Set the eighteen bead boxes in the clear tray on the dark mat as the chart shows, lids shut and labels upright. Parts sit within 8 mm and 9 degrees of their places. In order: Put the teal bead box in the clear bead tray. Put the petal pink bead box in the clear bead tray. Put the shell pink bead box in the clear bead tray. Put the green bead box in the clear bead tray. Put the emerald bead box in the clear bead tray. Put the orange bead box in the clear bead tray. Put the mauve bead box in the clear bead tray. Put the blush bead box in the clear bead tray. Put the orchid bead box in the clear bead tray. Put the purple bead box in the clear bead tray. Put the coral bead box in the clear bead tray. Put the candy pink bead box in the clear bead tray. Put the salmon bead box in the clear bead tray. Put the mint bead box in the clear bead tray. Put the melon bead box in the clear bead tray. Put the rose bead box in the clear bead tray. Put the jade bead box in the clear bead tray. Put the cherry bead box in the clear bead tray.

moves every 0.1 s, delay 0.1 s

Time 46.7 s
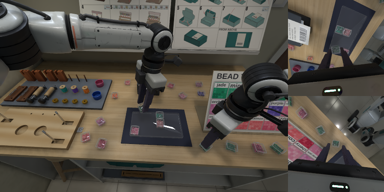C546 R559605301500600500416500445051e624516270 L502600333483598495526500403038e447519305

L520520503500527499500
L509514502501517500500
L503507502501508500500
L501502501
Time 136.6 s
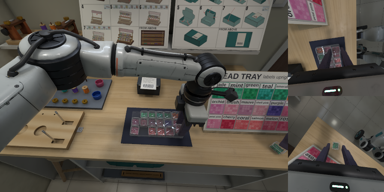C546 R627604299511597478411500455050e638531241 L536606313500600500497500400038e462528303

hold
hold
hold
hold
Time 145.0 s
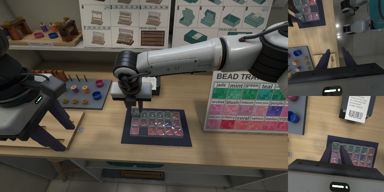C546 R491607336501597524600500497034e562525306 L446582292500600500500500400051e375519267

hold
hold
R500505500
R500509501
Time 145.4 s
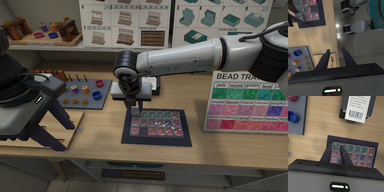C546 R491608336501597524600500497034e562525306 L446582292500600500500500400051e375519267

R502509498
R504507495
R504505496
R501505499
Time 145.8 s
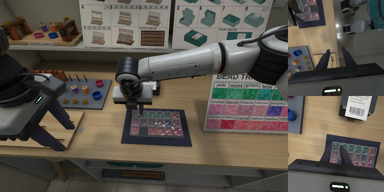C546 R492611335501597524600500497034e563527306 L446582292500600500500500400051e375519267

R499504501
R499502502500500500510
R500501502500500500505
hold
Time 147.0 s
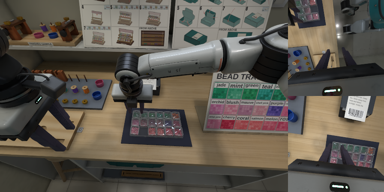C546 R492604335501597524600500497039e563524306 L446582292500600500500500400051e375519267

R500467500
R500479500
R500490500
hold
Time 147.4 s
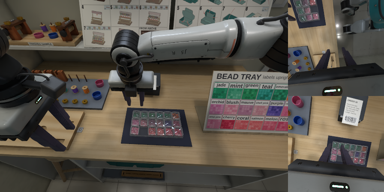C546 R492594335501597524600500497039e564519305 L446582292500600500500500400051e375519267

hold
hold
B500500503
B501500515
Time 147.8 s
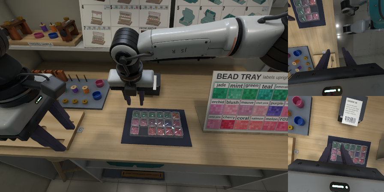C546 R492594335501597524600500497039e564519305 L446582292500600500500500400051e375519268

B502500531
R499500500 L499500500 B503500546
B504500557
R499500500 B505500565
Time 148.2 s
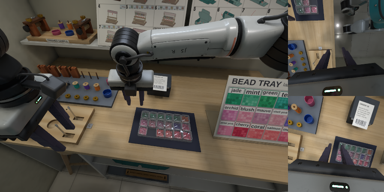C546 R492594335501597524600500497039e564519305 L446582292500600500500500400051e375519267

R499500500 B505500567
B505501564
L500500499 B504501556
B503500544
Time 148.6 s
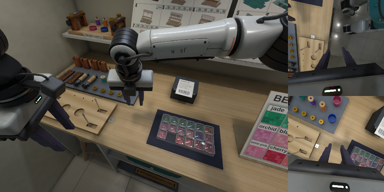C546 R491594335501597524600500497039e565519304 L446582291501600500500500400051e376519269

B502500529
R501500500 B501500513
R502500500 L501500501
hold
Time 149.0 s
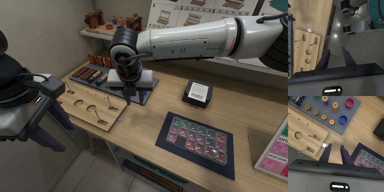C546 R492594335501597524600500497039e564519305 L446582292500600500500500400051e375519267

hold
hold
hold
hold
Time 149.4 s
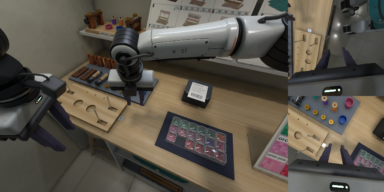C546 R492594335501597524600500497039e564519305 L446582292500600500500500400051e375519267

hold
hold
hold
hold
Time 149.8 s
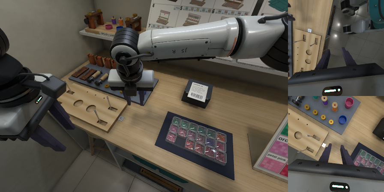C546 R492594335501597524600500497039e564519305 L446582292500600500500500400051e375519267

hold
hold
hold
hold
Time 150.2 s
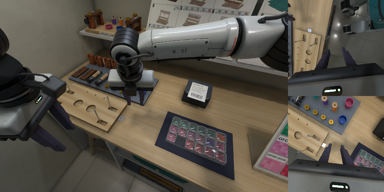C546 R492594335501597524600500497039e564519305 L446582292500600500500500400051e375519267

hold
hold
hold
hold
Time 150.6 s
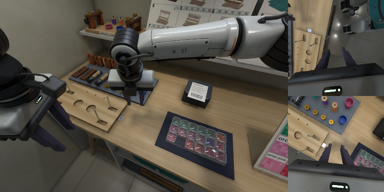C546 R492594335501597524600500497039e564519305 L446582292500600500500500400051e375519267

hold
hold
R506500501
R513499503499501500500
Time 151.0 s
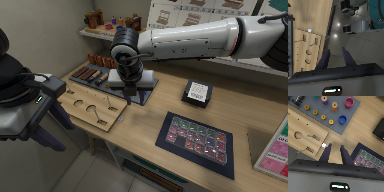C546 R493594335501597524600500497039e565519305 L446582292500600500500500400051e375519267

R525499505498503500500
R536500504496505500512
R548500503494507501500
R557501501493508501500
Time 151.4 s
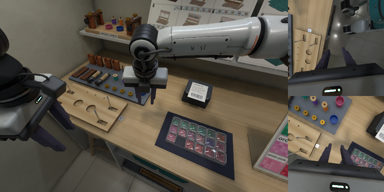C546 R508594337502598519599500489039e578519303 L446582292500600500500500400051e375519267

R561502499493509501500
R562503497493509501500
R562503496493509501500
R562503494493509501500e544503474
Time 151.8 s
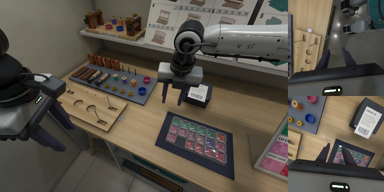C546 R539595336501600507597501474051e600522295 L446582292501600500500500400051e375519267

R562503492493508501500e540503472
R561503491494508501500e536504471
R561504490494508501500
R561504490494508502500
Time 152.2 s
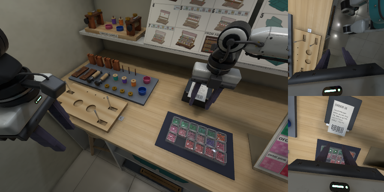C546 R566596332498600498593501463051e617524282 L446581292501600500500500400051e375519267

R562505489493509502500
R561505488494509502500
R561505487494508502500
R561505486494508502500
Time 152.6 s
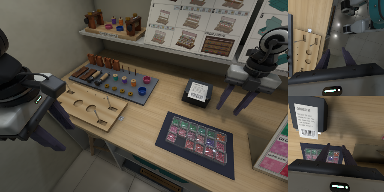C546 R593599327493599489587501451051e628528268 L446581292500600500500500400051e375519267

R560505486494508502500e512502477
R560505486495508503500
R560505486495508503500
R560507484495508503500
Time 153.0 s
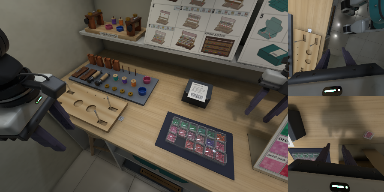C546 R620601321486597482580501441051e633530259 L446582292500600500500500400051e375519267

R559507485495508503500
R557506485495507502500
R548505487496505502500
R538505490498504501500
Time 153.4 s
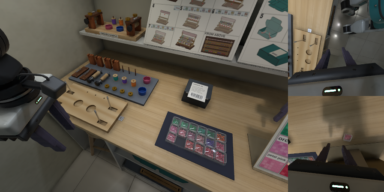C546 R643604314478595478574501433051e633533258 L446582292500600500500500400051e375519267

R527504494
R519503496
R510502499499500499500
hold
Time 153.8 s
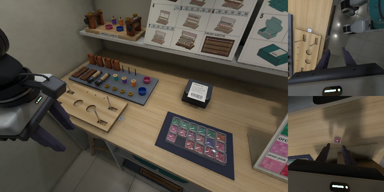C546 R650605313478595477573500432051e632533261 L446582292500600500500500400051e375519267

hold
hold
R500500500
hold
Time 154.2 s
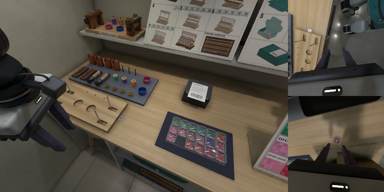C546 R650605313479595477573500432051e632533261 L446582292500600500500500400051e375519267

hold
hold
hold
hold
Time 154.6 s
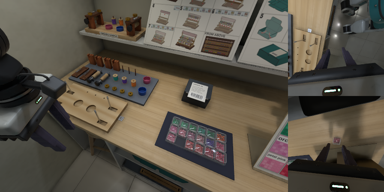C546 R650605313479595477573500432051e632533261 L446582292500600500500500400051e375519267

hold
hold
hold
hold
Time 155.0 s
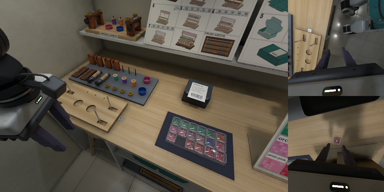C546 R650605313479595477573500432051e632533261 L446582292500600500500500400051e375519267

R500507500
R500514500
R500517500500499500500
R501516500
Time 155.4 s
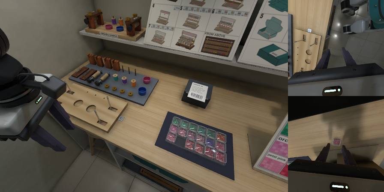C546 R650610313479595477574500432051e632535261 L446582292500600500500500400051e375519267

R501513499
R500510500
R500506500
R500503501501500500483
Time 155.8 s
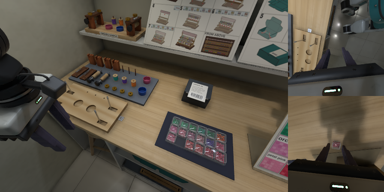C546 R650614313479595477574500432051e632537262 L446582292500600500500500400051e375519267

hold
hold
hold
hold
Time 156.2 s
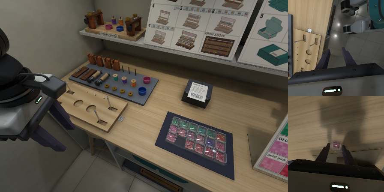C546 R650615313479595478574500432037e632537262 L446582292500600500500500400051e375519267

hold
R500498500500500500494
R499492500
R497484501
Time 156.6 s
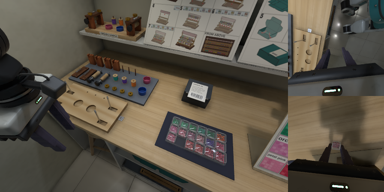C546 R650613313479595478574500432037e632536261 L446582292500600500500500400051e375519267

R492473505e500488499 Le500500500
R484464508499499500500
R473462512499494500500
R464464513499489500500
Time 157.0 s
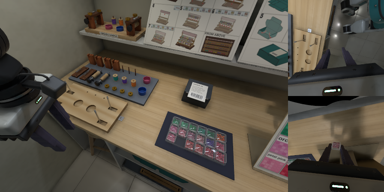C546 R641597317481595476578500437037e632531261 L446582292500600500500500400051e375519267

R455468513499484500500
R447471511500480501500
R442477507500477501500
R439483502499475501500e492491513
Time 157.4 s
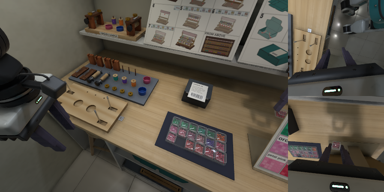C546 R617585321490595472594499465037e630527265 L446582292500600500500500400051e375519267

R438489497499473501500e491490514
R437494494499472501500e490491514
R438499490499471501500
R438503487499471501500
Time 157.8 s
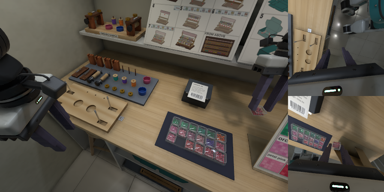C546 R593583318502595469600498502038e625523272 L446582292500600500500500400051e375519267

R439508485500471502500
R440512483499470502500
R441516483499470501500e474498529
R442520483499470501500e469499531
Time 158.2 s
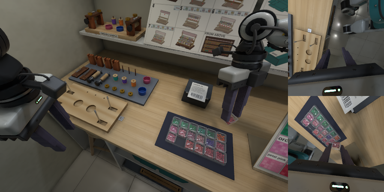C546 R564589310517595474586498551038e616522283 L446582292500600500500500400051e375519267

R443524484499470501500e465505532
R445528486500470502500e458507532
R451530490500471502500
R459529493500474501500
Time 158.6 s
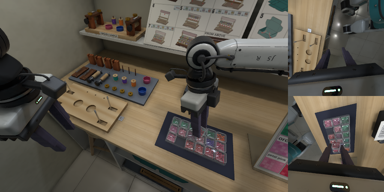C546 R544599305526595482559499581038e598524297 L446582292500600500500500400051e375519267

R472524496500480501500
R485516499500487501500
R494508500500493501500
hold
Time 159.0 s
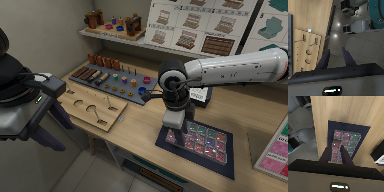C546 R535606304529595488539500592038e589528301 L446581292500600500500500400051e375519267

hold
hold
hold
R500501501
